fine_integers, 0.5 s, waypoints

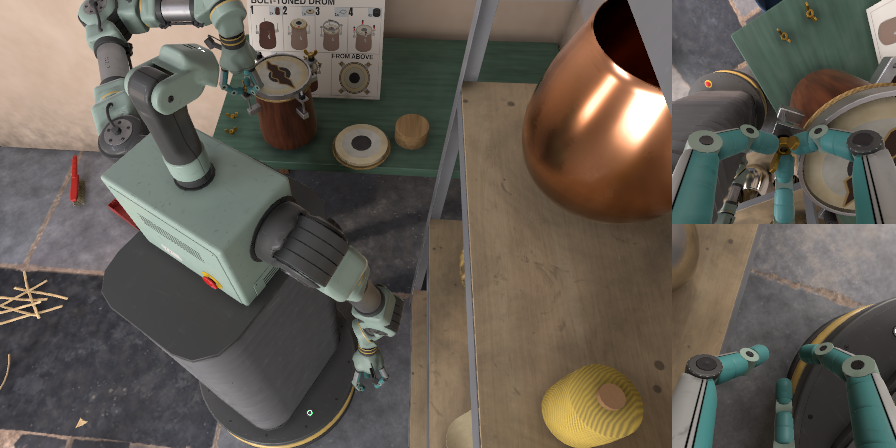R 88 -314 333, -34 -25 -91, -28 95 -15, 36, tips 0 -26 146, 22 13 147, -22 13 147. L 411 282 989, -1 0 -100, 86 51 0, 10, tips 0 14 131, 12 -7 132, -9 -5 131. Base. Camera -223 -482 1839, 42 33 -85, 56 -83 -4
8811,-31399,33282,3524,-27269,2893,3560,0,-2572,14644,2230,1294,14672,-2248,1286,14668,41137,28198,98881,-15561,-27227,31,1013,0,1431,13133,1217,-725,13206,-944,-507,13085,0,0,0

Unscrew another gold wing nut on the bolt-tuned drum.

8797,-31424,33295,3523,-27274,2907,3582,0,-2570,14699,2297,1303,14659,-2202,1303,14659,41280,28384,99045,3896,-31122,80,0,0,1038,12836,314,-198,12504,-249,-174,12580,-9,-3,-1
